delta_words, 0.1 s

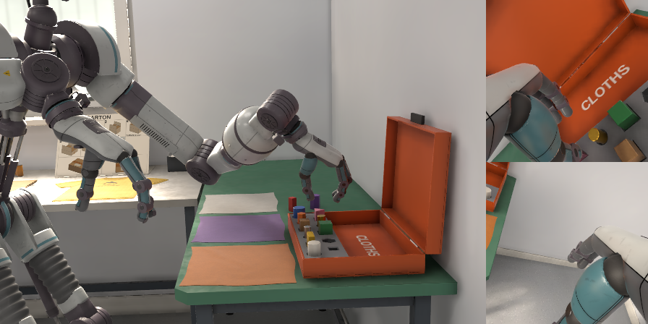R -242 238 914, 0 100 0, 91 0 -41, 119, tips 21 -14 152, 30 130 154, 6 130 155. L 197 335 1328, 0 97 23, -100 -1 7, 46, tips 21 -25 154, 30 -91 155, 6 -91 155. Camera 461, -1 18 98, 100 4 0

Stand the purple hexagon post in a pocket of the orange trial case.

R right 0 tipaway 0t500500500 L right 3 down 1 away 52 tipnear 3 cw 3t500499500i500500500m500500500
